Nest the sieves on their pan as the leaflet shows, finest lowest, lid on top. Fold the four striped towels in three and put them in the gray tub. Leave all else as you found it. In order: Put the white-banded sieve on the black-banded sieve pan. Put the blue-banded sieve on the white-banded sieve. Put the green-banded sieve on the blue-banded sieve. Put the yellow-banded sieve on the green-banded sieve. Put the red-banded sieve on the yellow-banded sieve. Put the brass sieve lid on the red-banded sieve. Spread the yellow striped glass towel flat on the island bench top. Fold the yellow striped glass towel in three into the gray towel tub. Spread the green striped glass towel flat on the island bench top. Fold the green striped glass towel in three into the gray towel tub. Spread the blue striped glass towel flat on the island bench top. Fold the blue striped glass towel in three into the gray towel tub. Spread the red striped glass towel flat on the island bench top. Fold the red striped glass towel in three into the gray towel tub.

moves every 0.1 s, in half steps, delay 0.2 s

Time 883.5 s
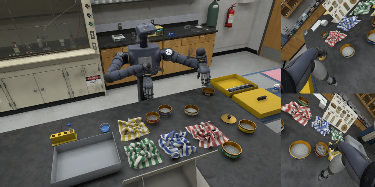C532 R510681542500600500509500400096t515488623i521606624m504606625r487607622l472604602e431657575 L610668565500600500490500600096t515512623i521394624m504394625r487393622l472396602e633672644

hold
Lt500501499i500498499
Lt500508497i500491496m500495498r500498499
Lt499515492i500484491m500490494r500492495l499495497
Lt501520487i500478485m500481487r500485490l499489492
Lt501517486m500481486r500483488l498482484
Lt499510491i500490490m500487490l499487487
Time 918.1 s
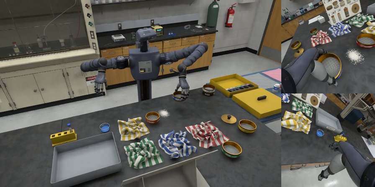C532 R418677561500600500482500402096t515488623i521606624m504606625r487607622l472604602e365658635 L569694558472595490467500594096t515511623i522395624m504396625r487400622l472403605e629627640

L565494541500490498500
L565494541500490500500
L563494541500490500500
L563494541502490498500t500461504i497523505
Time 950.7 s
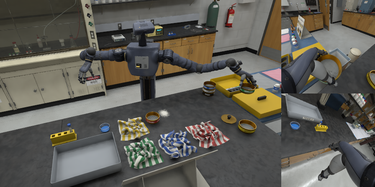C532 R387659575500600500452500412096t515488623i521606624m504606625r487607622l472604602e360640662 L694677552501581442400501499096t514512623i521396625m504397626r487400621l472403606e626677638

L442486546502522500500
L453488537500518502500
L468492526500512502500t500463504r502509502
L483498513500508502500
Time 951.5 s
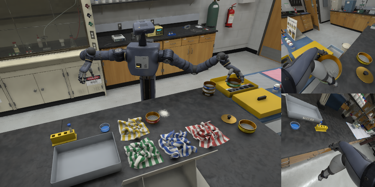C532 R387659575500600500452500412096t515488623i521606624m504606625r487607622l472604602e360640662 L676673567488581443402500520096t514512623i521396625m504397626r487400622l472403606e620685651

L491498507500502500500
L485500517500506500500
L470504532500510500500
L459504545500514500500e475518538
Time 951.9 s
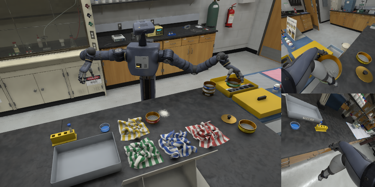C532 R387659575500600500452500412096t515488623i521606624m504606625r487607622l472604602e360640662 L675673567488581443402500521096t514512623i521396625m504397626r487400622l472403606e620685651

L452504551500516500500e471520544
L450504554500518500500
L448506554500518500500t501464504m501515500
L448506552500518502500
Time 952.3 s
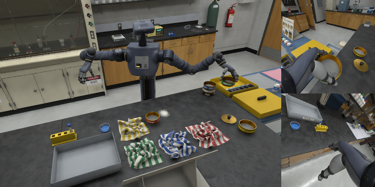C532 R387659575500600500452500412096t515488623i521606624m504606625r487607622l472604602e360640662 L667674576483581444405500530096t514512623i521396625m504397626r487400622l472403606e615689658

L450506552500518502500
L450506554500518500500
L450506554500520500500
L450510550500518502500
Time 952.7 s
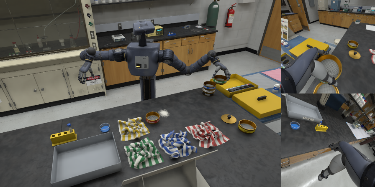C532 R387659575500600500452500412096t515488623i521606624m504606625r487607622l472604602e360640662 L655676588475581447409500542096t515512623i521396625m504397626r487400622l472403606e606694666

L459524543500516502500
L467536534498512500500
L483534519500508500500
L493526508
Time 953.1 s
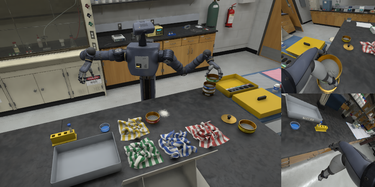C532 R387659575500600500452500412096t515488623i521606624m504606625r487607622l472604602e360640662 L645679599469581450416500554096t515512623i521396625m504397626r487400622l472403606e597698672

L500514502500500502500
L500504500
L500500500
Lt499464504i498517504r501507501
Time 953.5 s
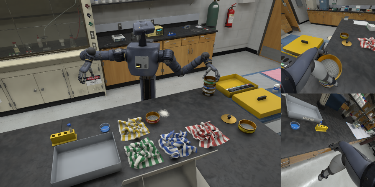C532 R387659575500600500452500412096t515488623i521606624m504606625r487607622l472604602e360640662 L642685602467581451418500557096t515512623i521396625m504397626r487400622l472403606e591701674

hold
L500500500
L502502500
L502504498
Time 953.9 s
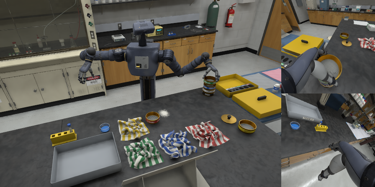C532 R387659575500600500452500412096t515488623i521606624m504606625r487607622l472604602e360640662 L642685602467581451417500556096t515512623i521396625m504397626r487400622l472403606e591701674

L502506498498500500500
L502506500
Lt498465504r502507501
hold
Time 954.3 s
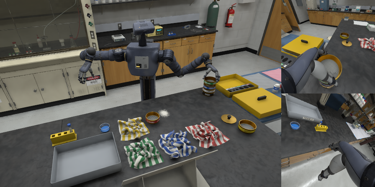C532 R387659575500600500452500412096t515488623i521606624m504606625r487607622l472604602e360640662 L643686602467580450417501556096t515512623i521396625m504397626r487400622l472403606e591702673

L500500500
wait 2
L500500500
L500502500
L500506500
L500508500
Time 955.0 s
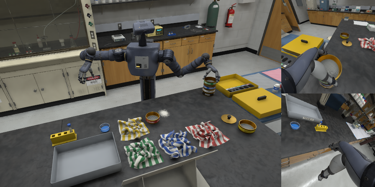C532 R387659575500600500452500412096t515488623i521606624m504606625r487607622l472604602e360640662 L643687602467580450417501556096t514512623i521396625m504397626r487400622l472403606e590702673

L500508500
L500508500
L500506500
L500504500
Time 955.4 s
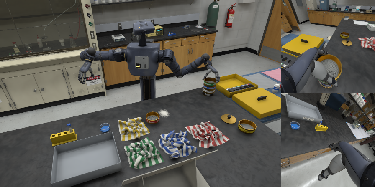C532 R387659575500600500452500412096t515488623i521606624m504606625r487607622l472604602e360640662 L643688602467580450417501557096t514512623i521396625m504397626r487400622l472403606e589703673

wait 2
Lt499483504i499508503m501508501r501504501
L500500500t499500500i500499500m499500500r499500500
Lt500501499i500498499m500498500r500498500l500499499
Lt500502499i500497499m500497500r500497500l500497499
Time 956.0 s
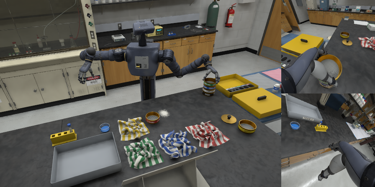C532 R387660575500600500452500412096t515488623i521606624m504606625r487607622l472604602e360640662 L643689602467580450417501556096t514512623i522396625m504397626r487400622l472403606e589703673

Lt500503498i500496498m500496499r501497500l500496498
Lt500507496i500488494m500490495r500488495l500490494
Lt500511494i499484491m500487492r500484492l500484489
Lt499509495i499490494m500488493
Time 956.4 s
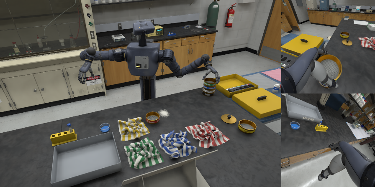C532 R387660575500600500452500412096t515488623i521606624m504606625r487607622l472604602e360640662 L643689602467580450417501556096t514516621i522394624m503393625r487396622l472399604e589703673

Lt500505497i500492494r501491495
Lt501501498i500494495m501497498l500497497
Lt501500499
Li500498497
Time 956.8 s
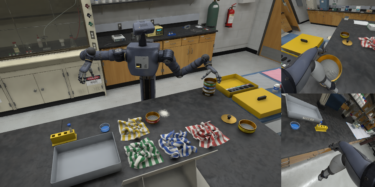C532 R387659575500600500452500412096t515488623i521606624m504606625r487607622l472604602e360640662 L643689602467580450417501556096t514526615i521383619m503380617r487380614l472384594e589703673

Ll499498498
hold
hold
Li500500501
R500492500e500492500 L500492500e500492500
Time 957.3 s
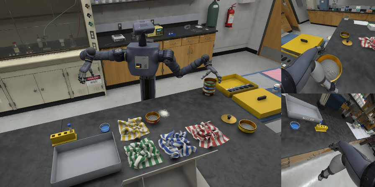C532 R387659575500600500452500412096t515488623i521606624m504606625r487607622l472604602e360640662 L643689602467580450417501556096t515526615i521380615m504380617r488379613l472385595e589703673

R500480500e500480500 L500480500e500480500
R500466500e500466500 L500466500e500466500
R500454500e500460498 L500456500e502458500
R500446500e500458494 L500446500e506454500
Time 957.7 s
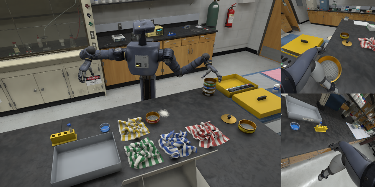C532 R387656575500600500452500412096t515488623i521606624m504606625r487607622l472604602e360638662 L643686602467580450417501556096t515526615i521380616m504380617r488379613l472385595e589701673

R500452500e500458496 L500452500e504456500
R500460500e500458500 L500460500e500460502
R500462500e500460500 L500462502e498462502
R500460500e500462500 L500460502e498460500
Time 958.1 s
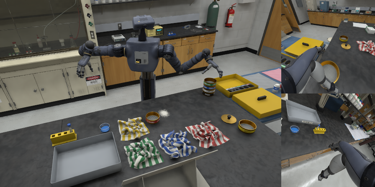C532 R387645575500600500452500412096t515488623i521606624m504606625r487607622l472604602e360629661 L643675601467580450418501557096t515526615i521380616m504380617r488379613l472385595e590691673

R500460500e500458500 L500460500e498458500
R500460500e500456502 L500460500e500458500
R500460500e500460502 L500460500e500460500
R500460500e500460500 L500460500e500460500
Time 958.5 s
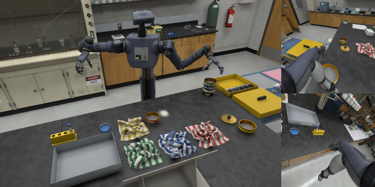C532 R387638575500600500452500412096t515488623i521606624m504606625r487607622l472604602e360620661 L643667602467580450418501557096t515526615i521380616m504380617r488379613l472385595e590682673

R500462500e500460500 L500462500e498462500
R500470500e500462506 L500472500e492466499
R500486500e500474506 L500486500e492478499
R500496500
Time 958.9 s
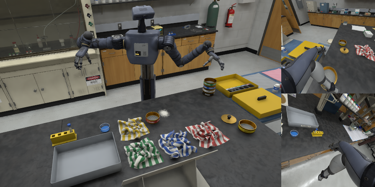C532 R387628575500600500452500412096t515488623i521606624m504606625r487607622l472604602e360611661 L643658602467580450417501556096t515526615i521380616m504380617r488379613l472385595e590673673

hold
hold
hold
L501498488
L502498472500498500500
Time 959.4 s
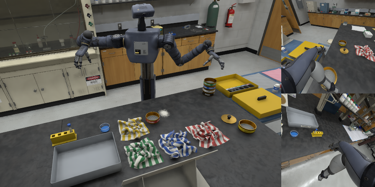C532 R387627575500600500452500412096t515488623i521606624m504606625r487607622l472604602e360608662 L643657602467580450417501556096t515526615i521380616m504380617r488379613l472385595e589671673

L506498450500494500500
L507496432502490498500
L506496420502490498500
L506496416500490500500
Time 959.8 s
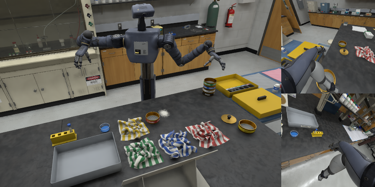C532 R387627575500600500452500412096t515488623i521606624m504606625r487607622l472604602e360608662 L643657596467580450416500555096t515526615i521380616m504380617r488379613l472385595e591671671

L506496418500490500500
L506496418502490498500
L506496418502488498500
L506496416500488500500
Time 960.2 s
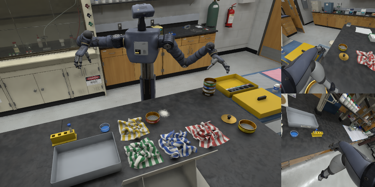C532 R387627575500600500452500412096t515488623i521606624m504606625r487607622l472604602e360608662 L645656577472581448413500548096t515526615i521380616m504380617r488379613l472385595e599670662

L506496416500490500500
L506496418502490498500
L506496418502490498500
L506496418500490498500
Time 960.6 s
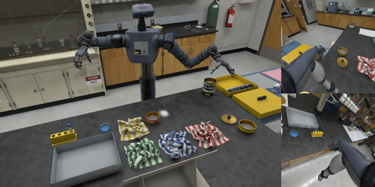C532 R387627575500600500452500412096t515488623i521606624m504606625r487607622l472604602e360608662 L646655559476582447409500541096t515526615i521380616m504380617r488379613l472385595e607668650

L508496418500488500500
L508500416500488500500
L514506419500490498500
L522512423500490498500
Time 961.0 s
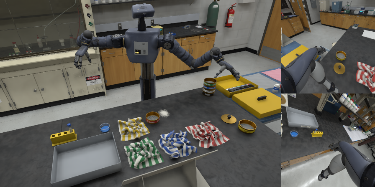C532 R387627575500600500452500412096t515488623i521606624m504606625r487607622l472604602e360608662 L648655540481582447406500534096t515526615i521380616m504380617r488379613l472385595e614663637

L528518426500488500500e520470449
L530522426500488500500
L531524428500488500500
L531526428500488500500
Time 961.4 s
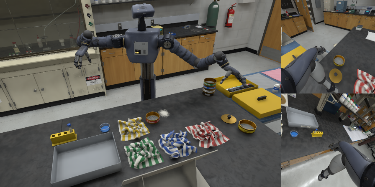C532 R387627575500600500452500412096t515488623i521606624m504606625r487607622l472604602e360608662 L652657523485583446403500526096t515526615i521380616m504380617r488379613l472385595e619657624

L532526426500488500500
L532526426500488500500
L533524428500488498500
L533524430500488498500
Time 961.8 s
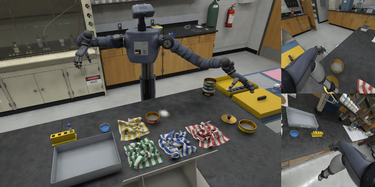C532 R387627575500600500452500412096t515488623i521606624m504606625r487607622l472604602e360608662 L660663506490583446402499517096t515526615i521380616m504380617r488379613l472385595e620650611

L531524430498488500500
L527524434498490500500
L518518449500492500500
L508510469
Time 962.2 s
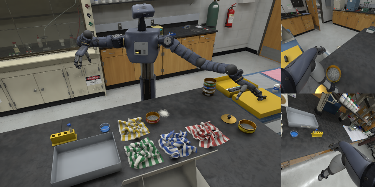C532 R387627575500600500452500412096t515488623i521606624m504606625r487607622l472604602e360608662 L667668491495584445400500508096t515526615i521380616m504380617r488379613l472385595e615645593

L501504484
hold
L498502500
hold
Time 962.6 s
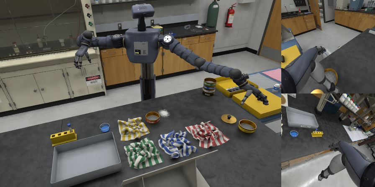C532 R387627575500600500452500412096t515488623i521606624m504606625r487607622l472604602e360608662 L670671483497584445400500505096t515526615i521380616m504380617r488379613l472385595e610640582

hold
hold
R500504500 L500502500
R500514502e500512500 L500512500e500510500
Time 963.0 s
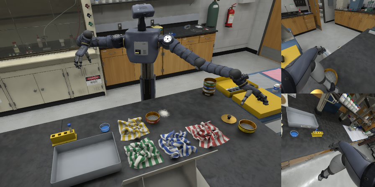C532 R387627575500600500452500412096t515488623i521606624m504606625r487607622l472604602e360608662 L670671483497584445400500505096t515526615i521380616m504380617r488379613l472385595e610640582

R500526502e500528500 L500526500e502526500
R500538500e500540500 L500540500e502540502
R500548498e500544502 L500550500e500546500
R500554500e500544506 L500554500e498546500
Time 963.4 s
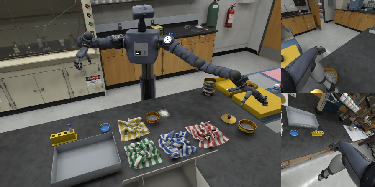C532 R387630575500600500452500412096t515488623i521606624m504606625r487607622l472604602e360611662 L670674483497584445400500505096t515526615i521380616m504380617r488379613l472385595e610643582

R500548502e500542504 L500548500e498544500
R500544500e500542500 L500544502e500544500
R500540500e500542498 L500540502e500542500
R500540500e500540500 L500538500e500540500
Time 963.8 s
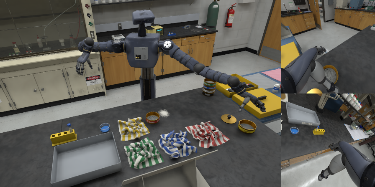C532 R387641575500600500452500412096t515488623i521606624m504606625r487607622l472604602e360621663 L670686483497584445400500505096t515526615i521380616m504380617r488379613l472385595e609653582

R500540500e500540500 L500538498e500540500
R500540500e500542500 L500542500e500542500
R500540500e500542498 L500540502e500542500
R500538500e500540498 L500538500e500540500
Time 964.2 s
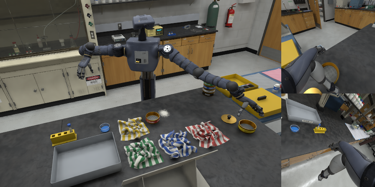C532 R387651575500600500452500412096t515488623i521606624m504606625r487607622l472604602e360630663 L670695483497584445400500505096t515526615i521380616m504380617r488379613l472385595e609662582

R500530500e500542496 L500530500e502538500
R500516500e500530494 L500516500e502526500
hold
hold
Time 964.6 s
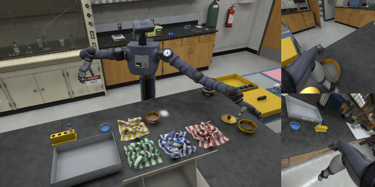C532 R387659575500600500452500412096t515488623i521606624m504606625r487607622l472604602e360639662 L670703483497584445400500505096t515526615i521380616m504380617r488379613l472385595e610671582

R500502502
hold
hold
L500508500
